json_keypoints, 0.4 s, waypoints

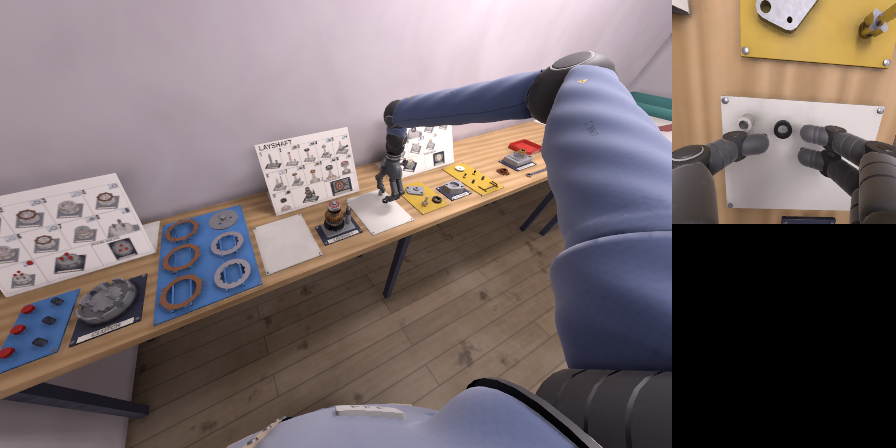R 904 -380 846, -3 0 -100, -96 -28 3, 34, tips 0 -29 158, 15 28 160, -15 28 160. Camera 138 -20 1478, 70 -11 -71, -17 -99 0
{"arm": {"points": [907.3, -380.1, 965.6, 929.6, -372.7, 844.8, 877.9, -387.9, 846.4], "thumb": [0.0, -28.8, 158.4], "index": [15.2, 27.6, 160.2], "middle": [-15.2, 27.6, 160.2]}}

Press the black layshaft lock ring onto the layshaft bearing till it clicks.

{"arm": {"points": [907.4, -380.4, 933.7, 929.9, -373.0, 813.0, 878.0, -388.2, 814.5], "thumb": [0.0, -29.1, 158.7], "index": [15.2, 27.7, 160.1], "middle": [-15.2, 27.8, 160.2]}}
